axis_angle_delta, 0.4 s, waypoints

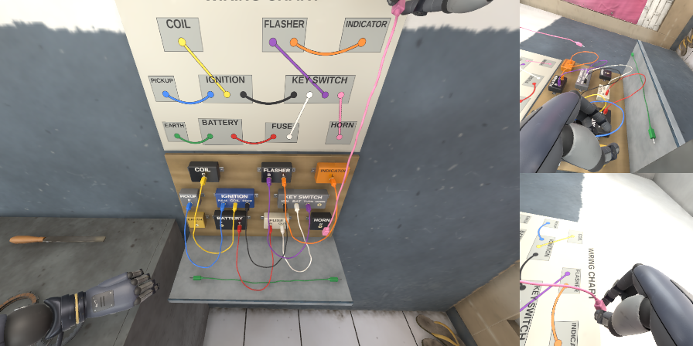R 496 -196 744, 95 10 -30, 3 91 41, 0, tips 17 39 124, 16 60 127, 6 45 63, -11 43 56, -22 42 51. L 390 290 152, 63 -23 -74, -6 94 -34, 9, tips 15 -30 124, 15 -64 125, 6 -44 74, -10 -40 66, -21 -39 60. Base. Head 0 39. Camera 136 -1 742, 78 -1 -62, -1 -100 0

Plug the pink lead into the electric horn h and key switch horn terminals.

right position: 0.0 0.0 0.0; gripper: 0.0; thumb: 0.2 1.8 -0.7; index: 0.3 -1.8 -0.6; middle: 0.0 0.0 0.0; ring: 0.0 0.0 0.0; little: 0.1 0.0 0.0
left position: 0.0 0.0 0.0; gripper: 0.9; thumb: 0.0 -0.1 0.0; index: 0.0 0.0 0.0; middle: 0.0 0.0 0.0; ring: 0.0 0.0 0.0; little: 0.0 0.0 0.0
base: 0.0 0.0 0.0
